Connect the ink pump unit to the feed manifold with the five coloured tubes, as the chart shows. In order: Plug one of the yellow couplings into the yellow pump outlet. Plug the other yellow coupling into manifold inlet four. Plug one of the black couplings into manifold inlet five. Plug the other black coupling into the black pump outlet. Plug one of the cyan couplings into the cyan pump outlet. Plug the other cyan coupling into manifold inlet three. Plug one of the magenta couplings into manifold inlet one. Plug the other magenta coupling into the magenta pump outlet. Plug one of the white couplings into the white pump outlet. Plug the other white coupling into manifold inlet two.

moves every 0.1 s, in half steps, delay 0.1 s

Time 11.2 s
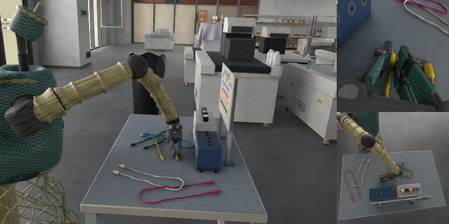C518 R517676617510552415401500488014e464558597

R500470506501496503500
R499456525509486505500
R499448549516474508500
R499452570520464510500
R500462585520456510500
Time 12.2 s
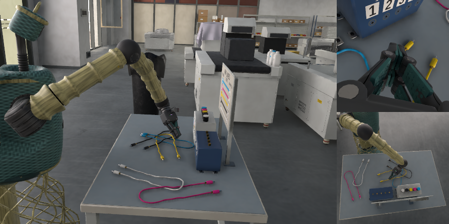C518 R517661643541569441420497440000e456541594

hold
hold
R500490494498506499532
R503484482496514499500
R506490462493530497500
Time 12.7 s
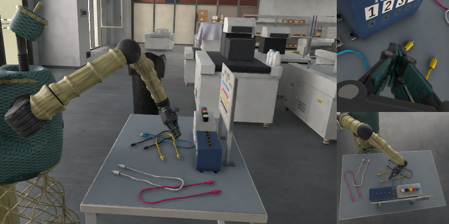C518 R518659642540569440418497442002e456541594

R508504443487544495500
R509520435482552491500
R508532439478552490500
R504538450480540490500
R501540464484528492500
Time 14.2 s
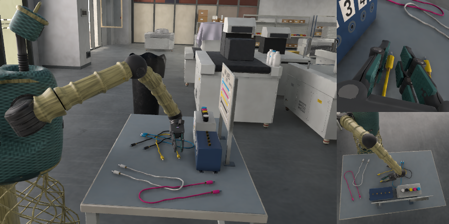C518 R520670623509552415401500490023e463559599

R501506498
R500506496
R500506496
R500508496
R499508497
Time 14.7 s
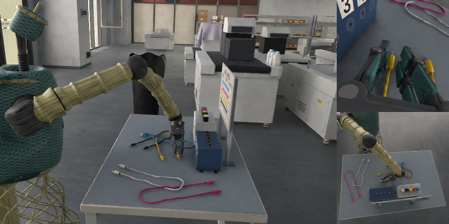C518 R520672622509552415401500490023e463560599

R499508497
R500508496
R500510496
R500510496
R499508497
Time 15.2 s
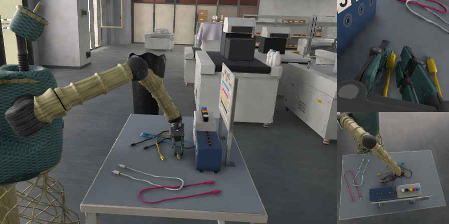C518 R520675621509552415401500490023e464561599

R497508497
R498510495
R500500500
hold
hold
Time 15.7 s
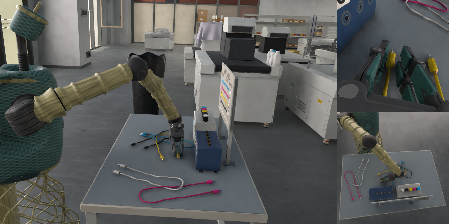C518 R520676621509552415401500490023e464562599

hold
hold
hold
R500500500500500500477
hold
hold
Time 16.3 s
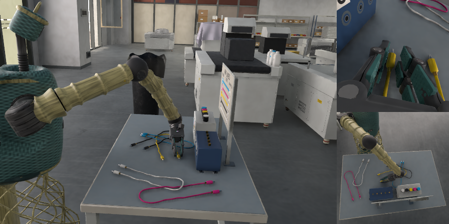C518 R520676621509552415401500490017e464562599

hold
hold
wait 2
R499486502
R500472506502498501500
R499456525509488504500
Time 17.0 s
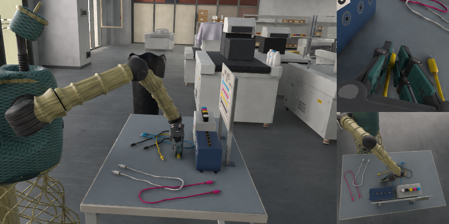C518 R520675621509552415401500490014e464561599

R498446544514474507500
R499450566520462510500
R500464581522454510500
R500474585521448508500
R501482588518444504500
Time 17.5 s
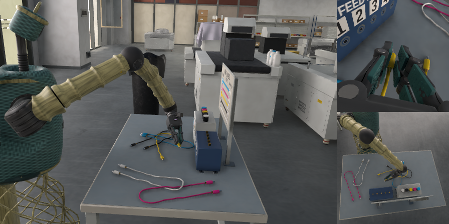C518 R520663634526564428407496463014e459548596

R500486590512440502500
R502490591509438499500
R504496591507440494500
R507498590502440488500
R511502592497440484500e487502523
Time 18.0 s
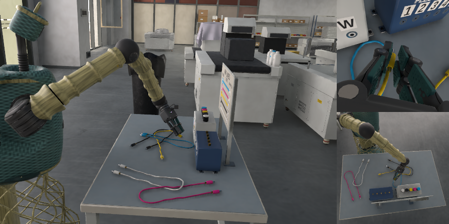C518 R521660658557570458440501420014e453540598

R512506594494442481500e506522513
R519512591493448478500e521540508
R527516583491454478500e529554507
R533520566494466483500e533558504
R535522543496478488500e521548508
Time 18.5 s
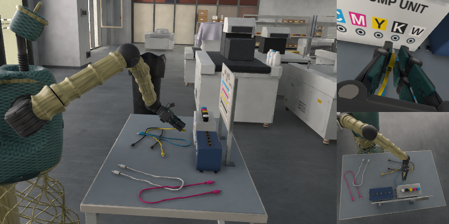C518 R525661683582556488485501401014e455548603

R530518522498488493500e510530508
R521512508500496496500e507520505
R511506500e506512502
Re502504501
hold
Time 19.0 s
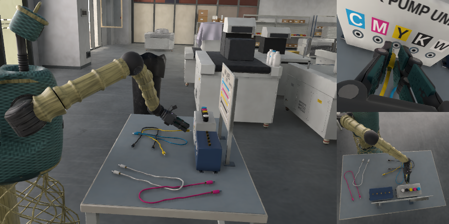C518 R532665689586551496495500400014e458556604

hold
hold
hold
hold
R503500499
R505500498
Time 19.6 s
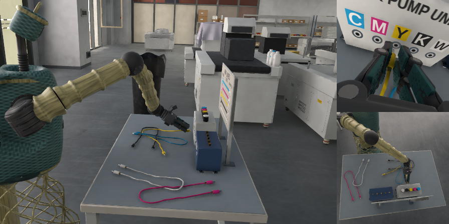C518 R532665689586551496495500400014e458556604

R506500496501498498500
R506498496
R506498496
R506500496499500497500
R508500496
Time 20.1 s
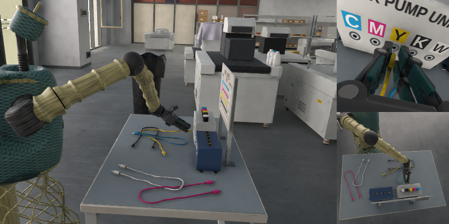C518 R534665688587550496496500400014e459556603

R509500499
R511498500
R511500500
R511500500
R513500499
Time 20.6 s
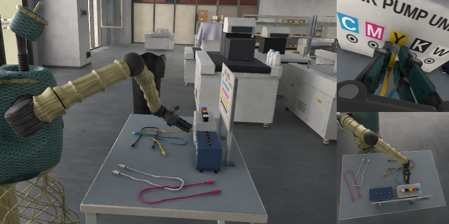C518 R536665687587549496496500400014e459557603

R515500499
R518500498
R518500498
R520500499
R522500498
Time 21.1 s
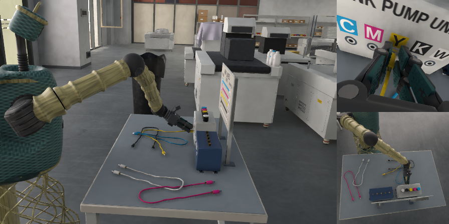C518 R538665687586550496496500400014e460557603

R525500496
R522500498
R525500496
R529500498
R531502497
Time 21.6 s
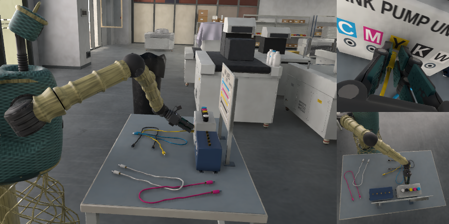C518 R539665687586551496496499400014e461558602

R503502499501500498500
hold
hold
hold
hold
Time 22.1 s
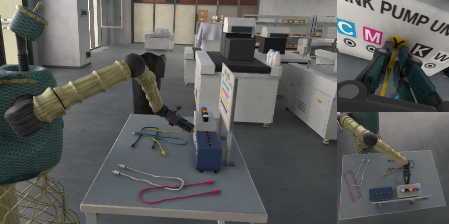C518 R539665687586551497496500400014e461558602

hold
R501500498500500496500
R496500499
R496500499
R496500499
hold
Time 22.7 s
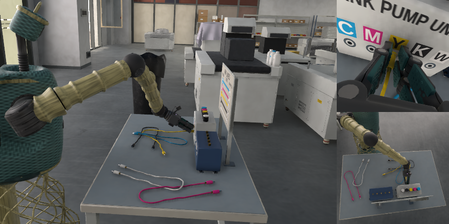C518 R539665687587549497496500400014e460557602

hold
R496500499500500500518
hold
hold
hold
R494496500
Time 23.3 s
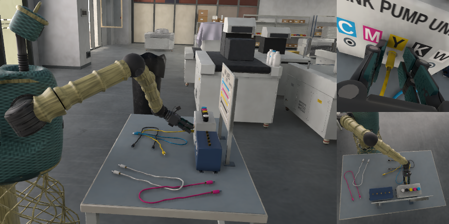C518 R538665687587549497497500400032e460557602

R485486499
R469468493500502500500
R449452481
R437448464504512508500
R434456443508530518500
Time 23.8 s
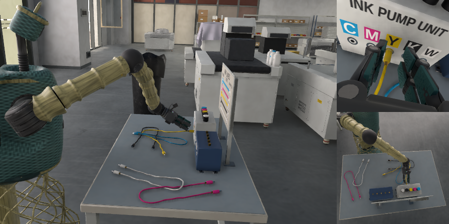C518 R532659685587549496496500400032e458550600

R436468431511544523500e498458461
R442482427510554525500
R449492425507560522500
R454500423502564518500
R458504424498566512500
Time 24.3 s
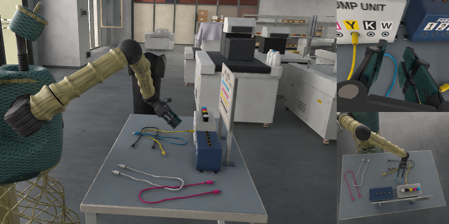C518 R515652667570565470457505410032e458540590

R460510425495568507500
R460518425490568503500
R462526424484564498500
R465534427481560493500
R470544431478554490500
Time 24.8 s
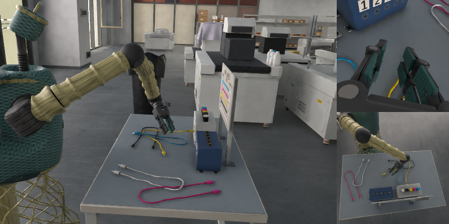C518 R504655646537565433413498450032e461545590

R476550444482540491500e502540535
R484554458487526495500e488524543
R490544475493514497500e490518533
R496530488e501516513
R498518493
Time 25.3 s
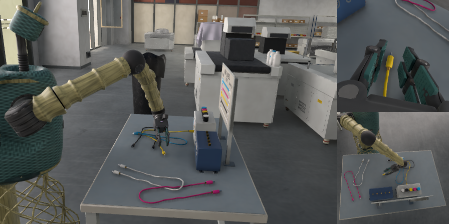C518 R498668633517553417402499480032e461553599

hold
hold
hold
hold
R501502498500500500491
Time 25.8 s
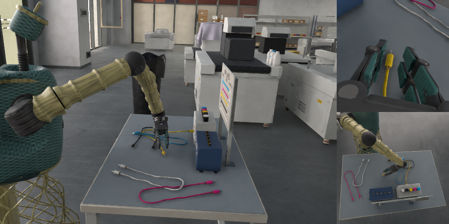C518 R498670632516553417402499480032e461555599

R501504496
R501506496
R501508496501498498500
R501508496
R501506496
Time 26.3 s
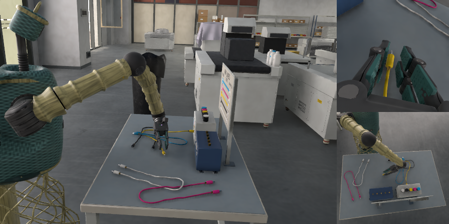C518 R499672632517553417402500480023e462555599

R501506496
R501508496
R500508496
R500508496
R500508496
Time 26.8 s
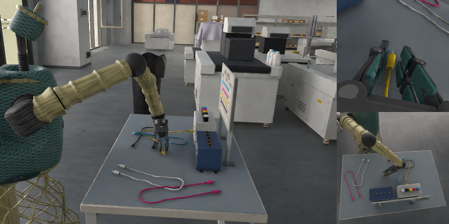C518 R499674630518553417402500480023e462556599

R500510496
R499510497
R499510497
R500508496
R500500500
